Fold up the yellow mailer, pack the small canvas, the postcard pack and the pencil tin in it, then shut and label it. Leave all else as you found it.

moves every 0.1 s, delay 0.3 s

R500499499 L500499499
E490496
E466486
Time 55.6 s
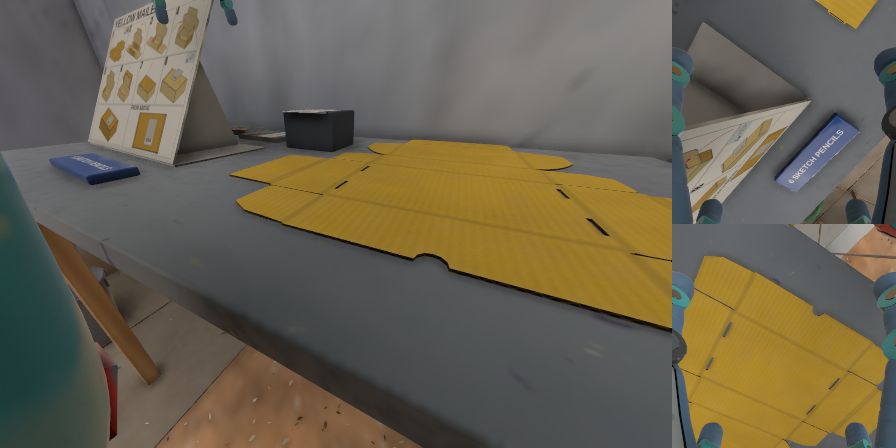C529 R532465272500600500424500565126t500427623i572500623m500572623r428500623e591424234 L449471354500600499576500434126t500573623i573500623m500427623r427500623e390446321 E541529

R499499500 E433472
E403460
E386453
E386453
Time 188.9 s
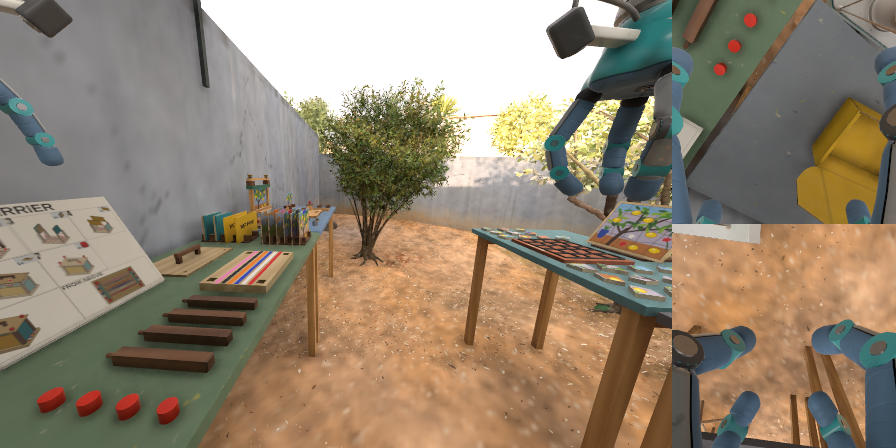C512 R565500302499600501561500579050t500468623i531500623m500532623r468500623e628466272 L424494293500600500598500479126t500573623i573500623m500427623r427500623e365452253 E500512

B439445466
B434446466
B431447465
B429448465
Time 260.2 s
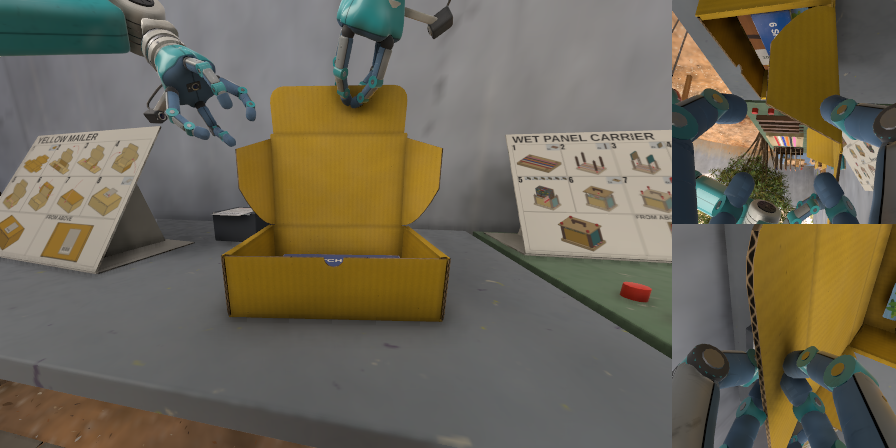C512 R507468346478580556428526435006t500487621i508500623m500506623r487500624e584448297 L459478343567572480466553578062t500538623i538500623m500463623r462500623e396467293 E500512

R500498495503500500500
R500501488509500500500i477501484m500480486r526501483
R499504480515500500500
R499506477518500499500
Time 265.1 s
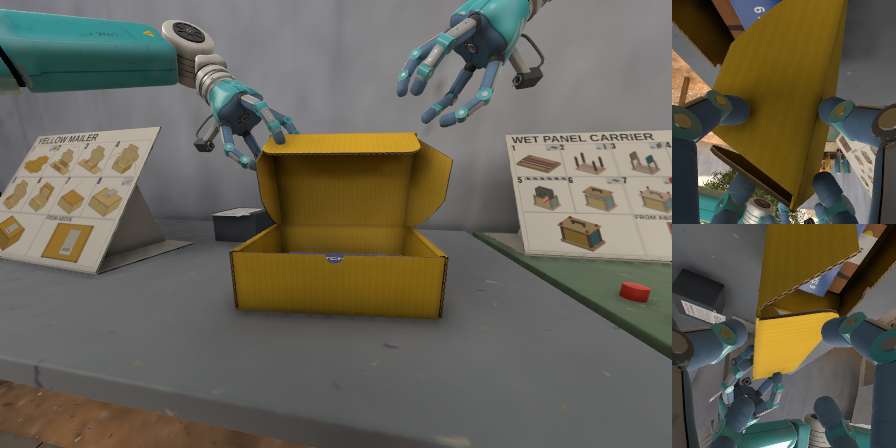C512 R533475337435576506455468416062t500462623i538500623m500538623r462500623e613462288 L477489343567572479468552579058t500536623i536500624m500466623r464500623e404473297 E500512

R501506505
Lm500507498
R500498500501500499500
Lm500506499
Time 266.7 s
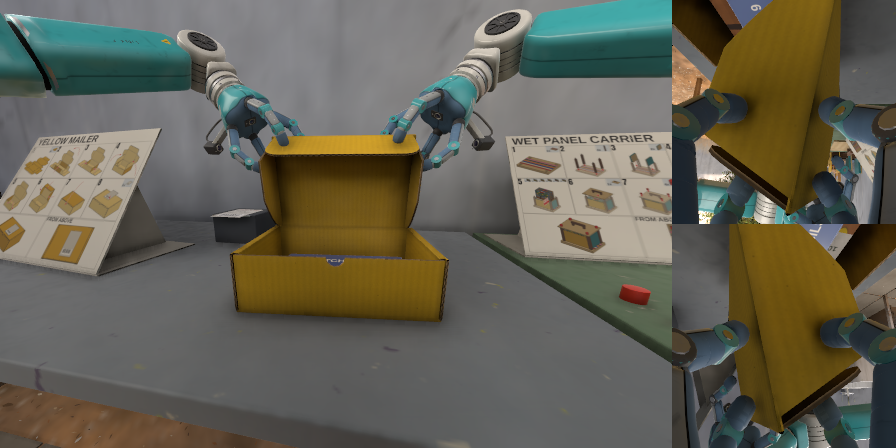C512 R527489341432572485462448424060t500463623i538500623m500536623r463500623e606469294 L478489345565571474473553580058t500536623i538500624m500465622r464500623e409472299 E500512

Lm500501501
Rt500501500i499500500m500499500r501500500 Lt500499500
R499502494504497499500t500504499i495500499m500495499r505500499 L501504494504503501500t500497499i495500499m500505499r504500499
R498506485510493497500t500507498i490500498m500490498r509500498 L501509486510507502500t500493499i490500498m500510498r509500498
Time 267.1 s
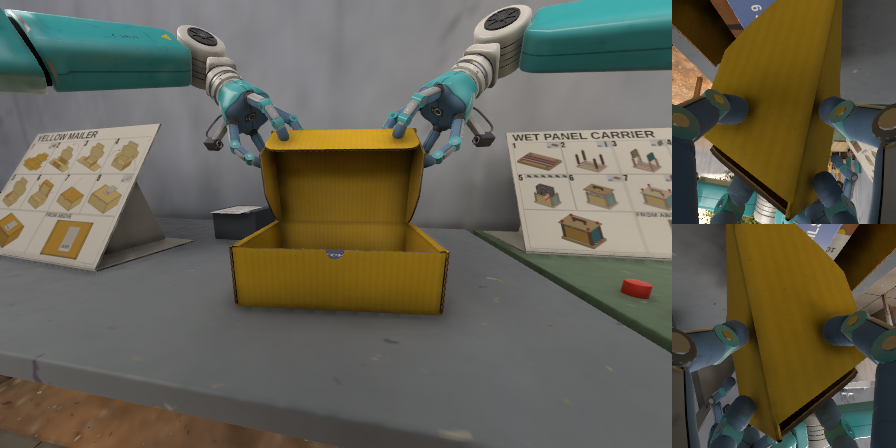C512 R527488341432572484462447424060t500463623i540500623m500537623r463500623e606468294 L478488345565571474473554580058t500536623i537500623m500465623r464500623e409472299 E500512

R497510478515491495500i490500498m500490498r509500498 L500513480515509503500
R497513476517491495500t500504499 L499515478518508503500
R498516477519493495500i493500499 L499517478520506502500t500499500i494500499m500510498
R498518479521496495500 L499519479522504502500m500510498
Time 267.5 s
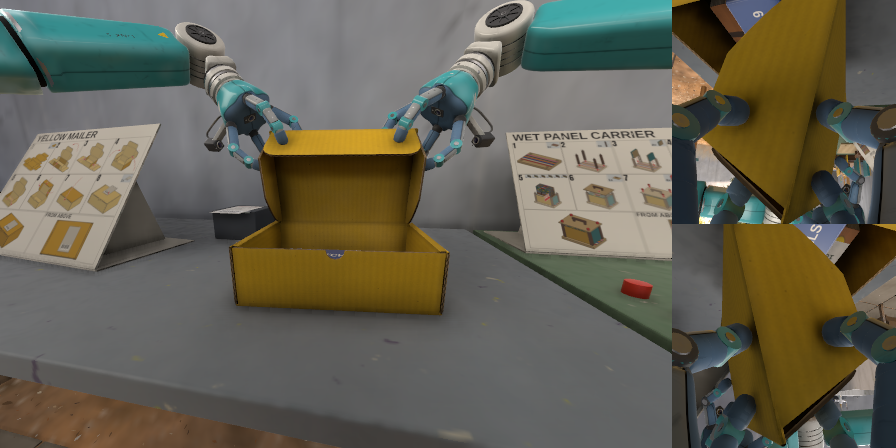C512 R527489338435574486465454419053t500467622i538500623m500533623r466500623e607468293 L479490342563574476477548584055t500533622i535500623m500466623r466500622e407473298 E500512

R498521480522498496500e520499485 L499521481524503501500
R498522482524499497500e519498485 L499522482525501500500r505499500e484507490
R499523484525499497500 L499523484525500499500i497499500r505499500e471512480
R499524485524499498500 L498524485525500498500t500501500i498499500m500509498r503499500
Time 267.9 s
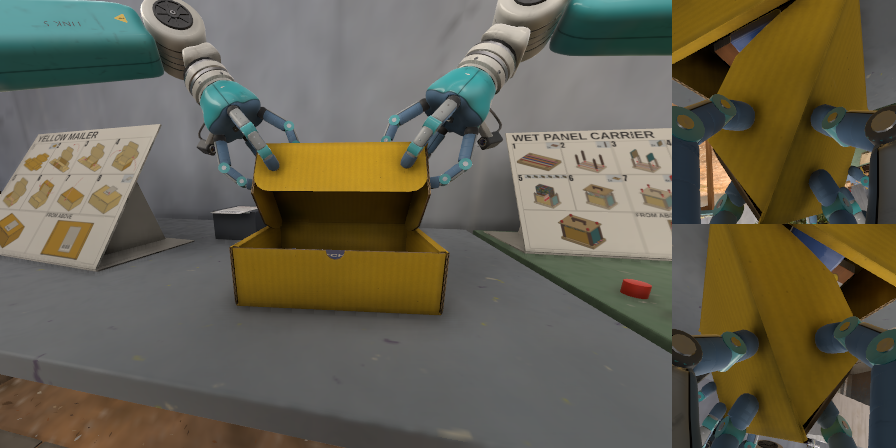C512 R526496329441581503471482406049t500471621i533500622m500532623r467500622e616469288 L478497333559581493484520597053t500530622i532500622m500464623r467500622e394476293 E500512

R500519487515497493500 L498520486517503505500t500500499i497499499m500513496r505499499
R502512490501494484500 L497513489503507516500i497498499m499512497r505498499
R503507492491493477500 L496508492493508523500i496500499m500509498
R503506493487494475500t500503500i495500499m500492498r506500499 L495507493490507527500
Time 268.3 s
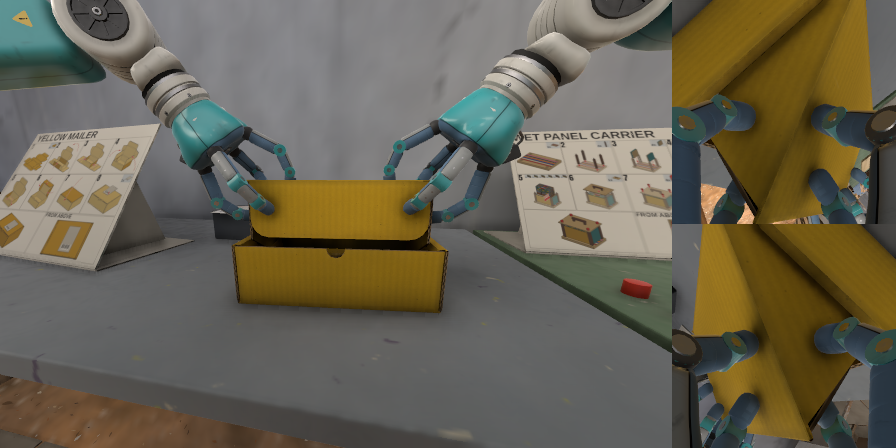C512 R525508321445577533473521406048t500471621i533500622m500532623r468500622e623469282 L477509326559577525485480597053t500531622i532500623m500465623r468500622e382481284 E500512

R503505493485495474500t500505500i495500499m500491498r507500499 L495506494489505528500t500496500i494500499m500511498r509500499
R502505494485497475500t500506500i494500499m500491498r507500499 L496506495489504527500t500495500i493500499m500511498r511500498
R501506495487498477500t500506498i493500498m500490497r508500498 L497507495490502525500t500494499i492500498m500511497r512500497
R501507496490499480500t500496501i503500502m500505502r494500502 L499508496493501522500t500495499r509500498
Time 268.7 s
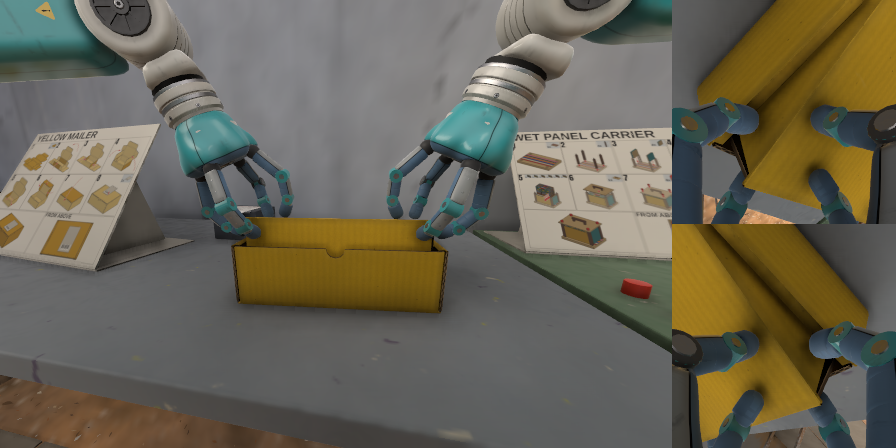C512 R527512318467592521487517402044t500471621i529500621m500529622r473500621e614465289 L476513323536592514500485599048t500530621i529500622m500469622r468500622e390475290 E500512

R500505497494500486500t500494502m500508503r492500503 L500506497496501515500i496500499m500504499
Lt500505503i508500503m500491503r492500503
Lt500507503
Lt500508504
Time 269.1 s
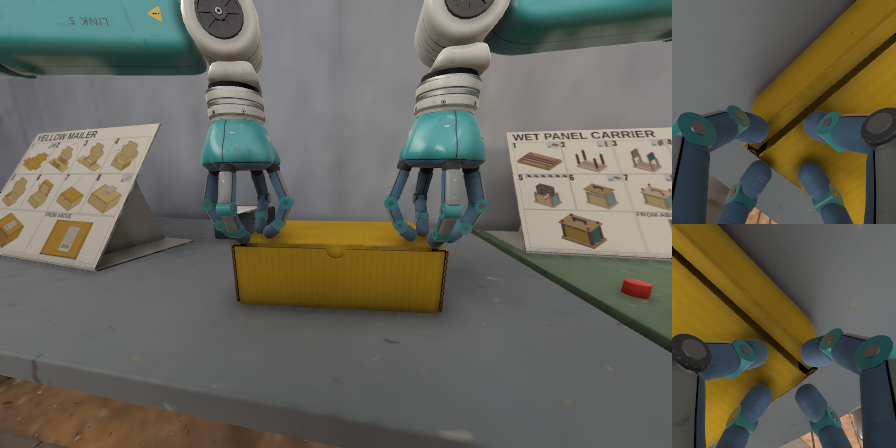C512 R529515315501600501493501400030t500477621i523500620m500520620r479500620e598461296 L473516321500600499506501600031t500525621i521500620m500480620r479500620e406469297 E500512

R500499500500500500500 Lt500507503i503500501
Lt500507502r497500501
R500496500 L500498500t500508502r497500501
R499485504497500500500 L500487503498500500500
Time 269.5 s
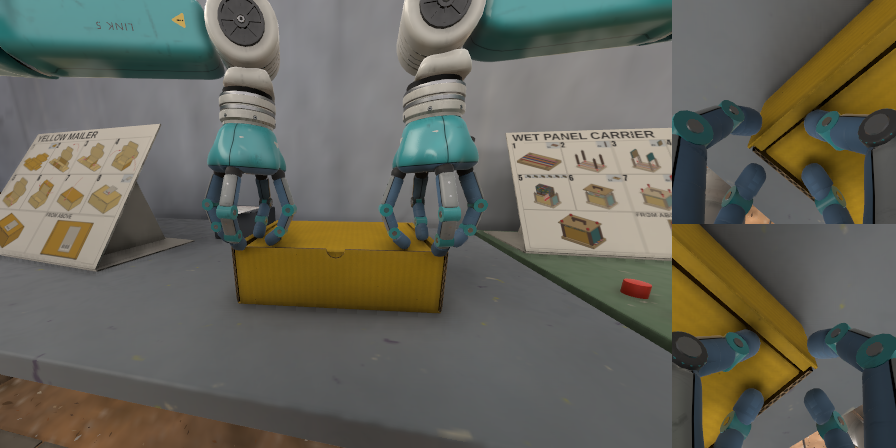C512 R529516315506600499493499400044t500471623i528500623m500528623r471500623e595461297 L473516320494600498507503600040t500526623i528500623m500473623r473500622e409468298 E500512

R498477510496503500500t500505500i496500500m500495500r505500500 L499477506498501499500t500498501i495500500m500504501r504500501
R498481516499512501500e494491500 L494478508505509494500t500492499r505500500
R500488522503522502500t500505500m500495500r505500500e495492500 L486485509514516489500t500494499i498500500m500502500r503500500
R500492526504527502500t500504500i496500500m500496500r504500500e497496500 L482491510521521491500t500483493i480500491m500520491r521500491
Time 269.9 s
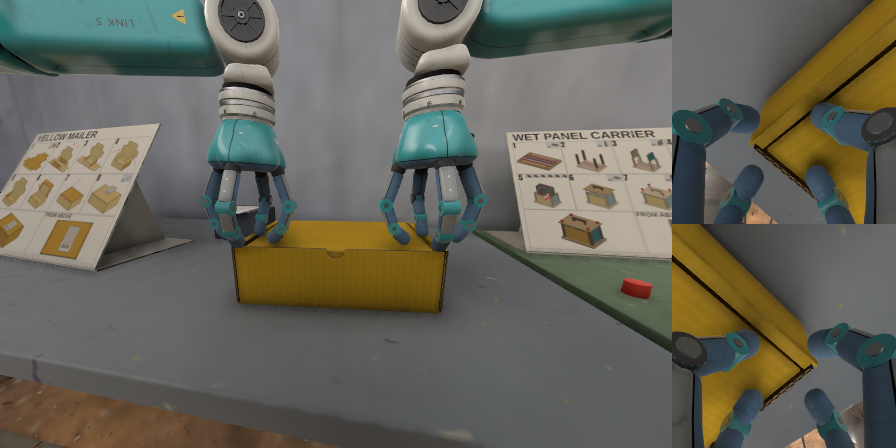C512 R528512317506600496492496400044t500471623i528500623m500528623r471500623e593459297 L473513321494600496507505600048t500533624i528500623m500472623r470500623e409466298 E500512

R501495528504527501500t500507497i489500496m500489496r511500496e495499501 L482496510524522496500t500498500i499500500m500502500r502500500
R501497528504527501500t500501500i498500500m500499500r502500500e492498502 L484498510525523501500t500501501m500498501
R500496527505527501500t500506498i492500497m500491496r509500496 L483498510525523505500r492500503
R500496524505524501500t500498502i503500502m500504502r496500502 L483500509525523508500
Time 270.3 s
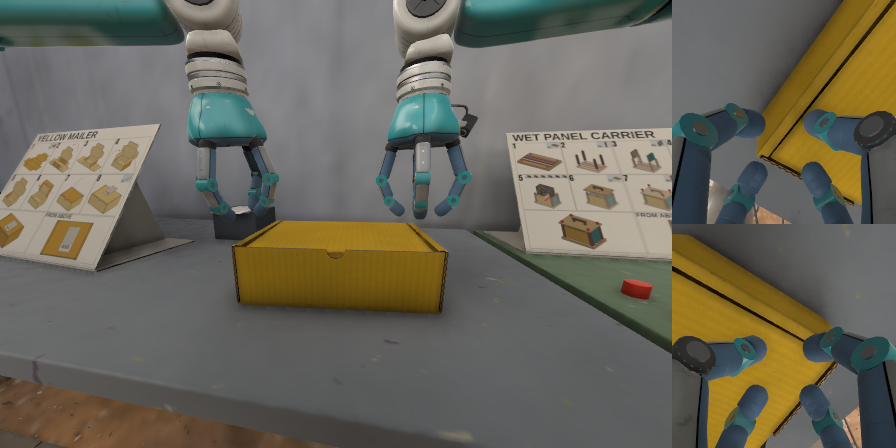C512 R528507325503600497465498406033t500477623i524500623m500523623r477500623e592457297 L468508326506599514527484595031t500523623i521500622m500478622r478500622e398465294 E500512

R501497520503520501500t500498501 L484502509524524509500t500501500
R501498511502511501500r495500502 L484502510522525509500
L482502510519527508500
Rm500501500 L481502509517529506500
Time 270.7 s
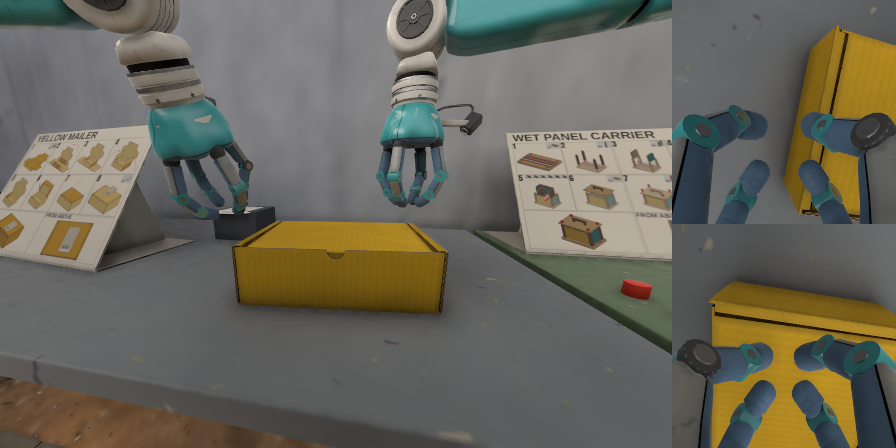C512 R528506338501600502431503427021t500482622i517500621m500517621r483500621e589456298 L461508331511587547559456568033t500523623i523500623m500477623r477500623e386466287 E500512

R500498499500500500500 L481503510515530504500e470499465
L482503509512529501500
L483502508509527498500
L485501508506522496500
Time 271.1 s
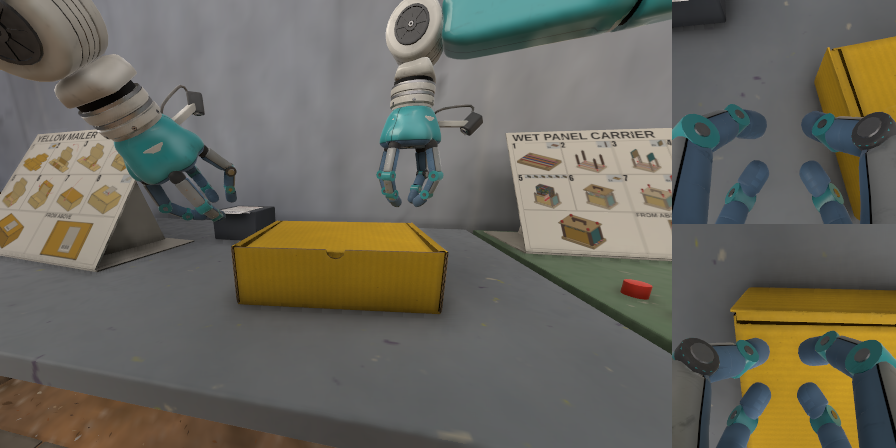C512 R528506341501600504425503434030t500479623i521500623m500522623r479500623e588456298 L454509336525572564584450523034t500524623i523500623m500477623r476500623e373469275 E500512

L488500508504518496500
R500499499 L489500508504516495500
L488501509504513491500
L487501511503511489500
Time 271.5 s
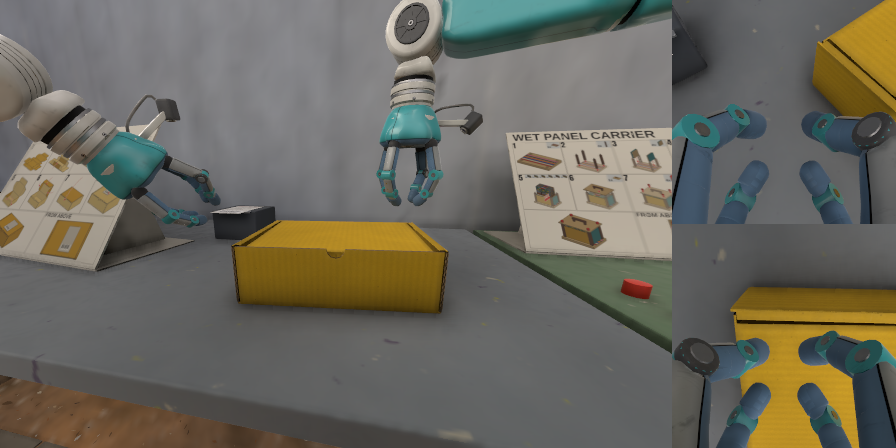C512 R528506341501600504424503435030t500479623i521500623m500522623r478500623e588456298 L447510340551563559584448482034t500524623i524500623m500477623r476500623e365467263 E500512

L488501513502508486500
L489503518503501480500
L488505523505493475500
L490508528507482477500
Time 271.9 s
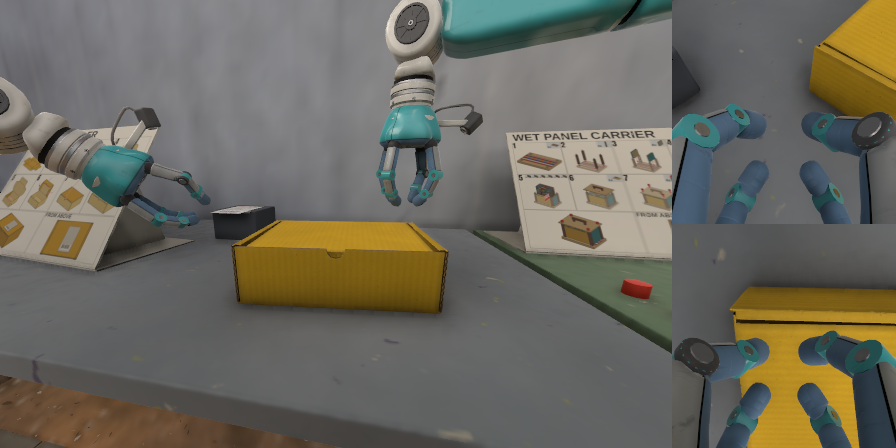C512 R528506341501600504425503434030t500479623i521500623m500522623r478500623e588456298 L441511345569552550572440464034t500524623i524500623m500477623r476500623e363472260 E500512

L493510530508474484500
L497508529508472493500
L498507527506473500500e509482522
L497506525504475505500e512474527
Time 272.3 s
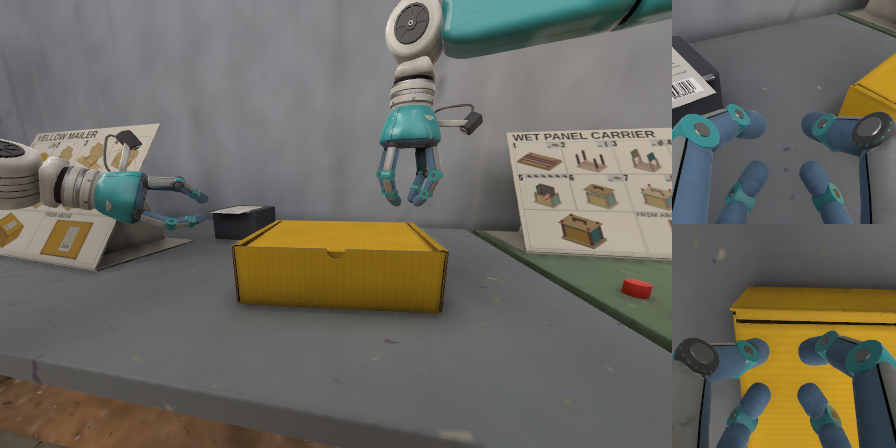C512 R528506341501600504425503434030t500479623i521500623m500522623r478500623e588456298 L436513355575524561553423465034t500524623i524500623m500477623r476500623e363493259 E500512

L496507521501478508500e515478527
L497503513500486507500e511486518
L499501505e505494508
hold
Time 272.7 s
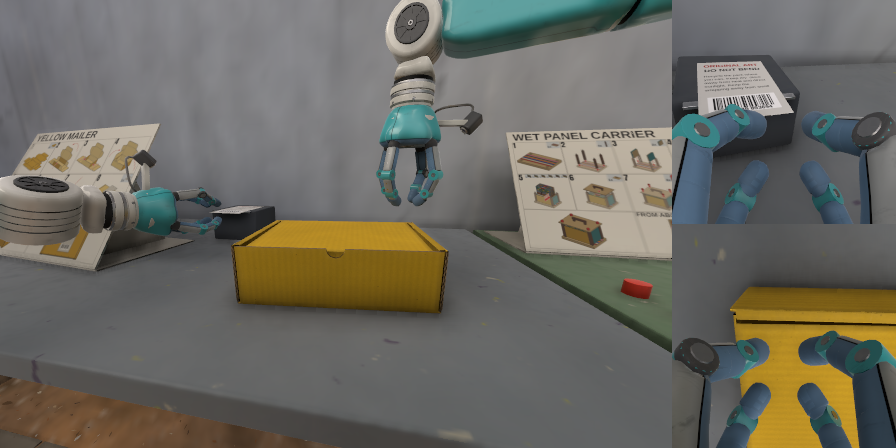C512 R528506341501600504424503434030t500479623i521500623m500522623r478500623e588456298 L434517369546515588562424481034t500524623i524500623m500477623r476500623e367489267 E500512

L500498499500499500500
L500497499
hold
hold
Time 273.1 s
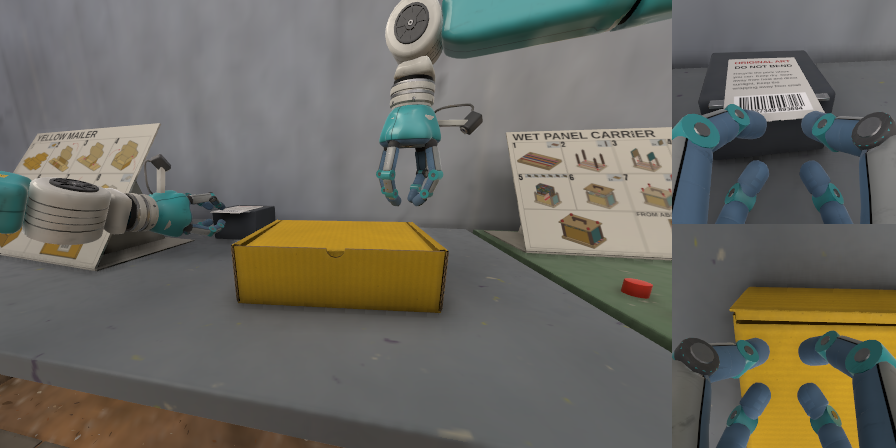C512 R528506341501600504425503434030t500479623i521500623m500522623r478500623e588456298 L433519372534518592568428489034t500524623i524500623m500477623r476500623e370486271 E500512

L501499507
L502500517t500498500i498500500m500501500r501500500
L503500522t500497499i496500499m500504499r504500499
L503499520t500499500i499500500m500500501r501500500
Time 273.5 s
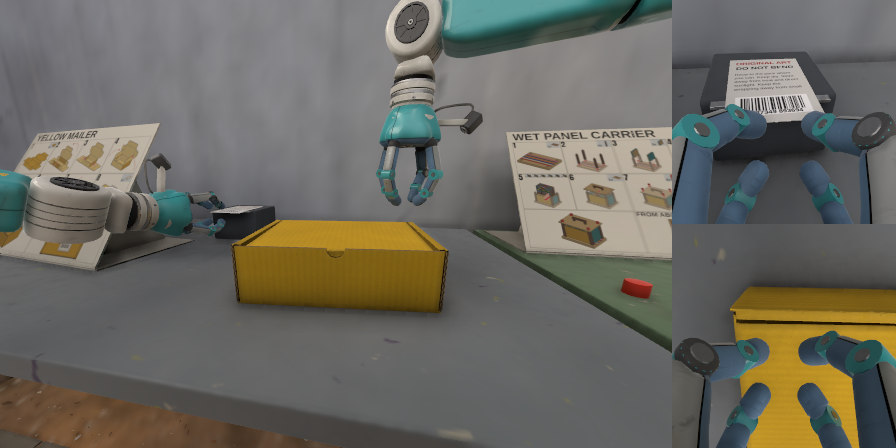C512 R528506341501600504425503434030t500479623i521500623m500522623r478500623e588456298 L433519373533518593569428490034t500524623i524500623m500477623r476500623e371486272 E500512

L503498513t500495500i495500500m500504500r504500500
Lr504500500
Lt500495500i495500500m500505500r504500500
Lt500495500i495500500m500505500r504500500
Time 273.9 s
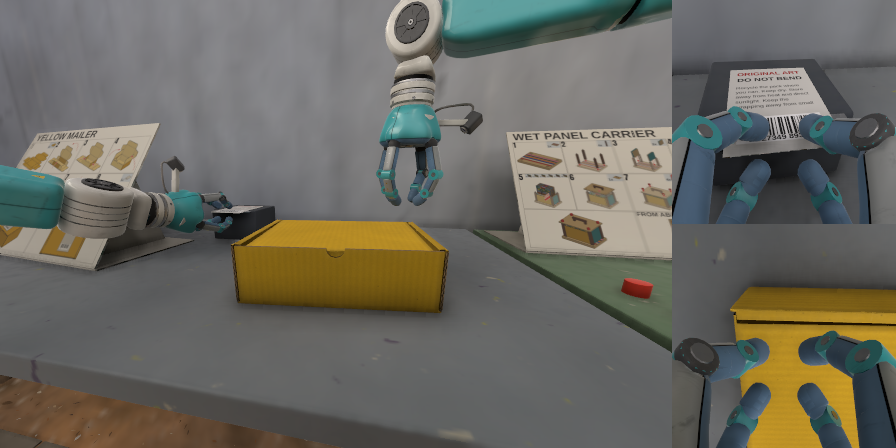C512 R528506341501600504424503434030t500479623i521500623m500522623r478500623e588456298 L434519382533518593568428490030t500522623i521500623m500478623r478500623e376487277 E500512

L500499499t500495500i495500500r504500500
Lt500495500i495500500m500505500r504500500
Lt500495500i495500500m500505500r505500500
Lt500495500i495500500m500505500r505500500
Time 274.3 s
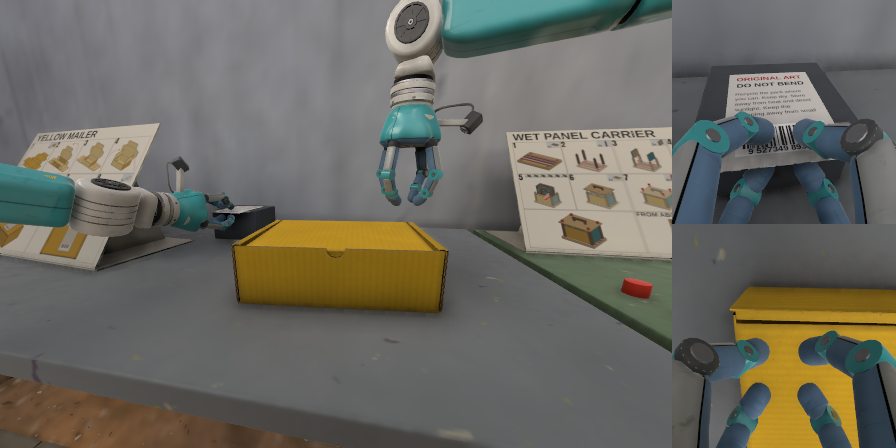C512 R528506341501600504425503434030t500479623i521500623m500522623r478500623e588456298 L434519382533518593568428490020t500516623i517500623m500482623r482500623e376487278 E500512

Lt500495500i495500500m500505500r505500500
Lt500495500i494500500m500505500r505500500
Lt500500499i494500500m500505500r505500500
Lt500501499i499500499m500506500r505500500
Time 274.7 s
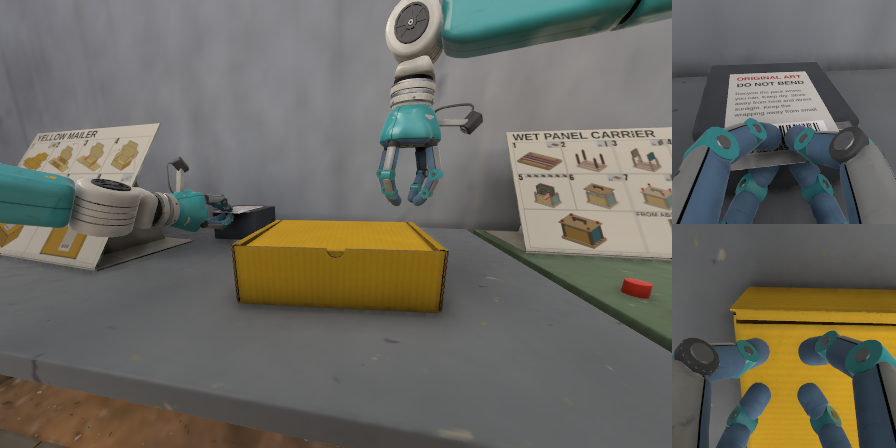C512 R528506341501600504424503434030t500479623i521500623m500522623r478500623e588456298 L434519382533518593569428490009t500510623i511500623m500488623r487500623e376487278 E500512

Lt500499499i497500498m500505499r503500499
Lt500491497i489500494m500508495r509500495
Lt500487494i481500489m500516489r515500490
Lt500485491i477500485m500520485r519500486
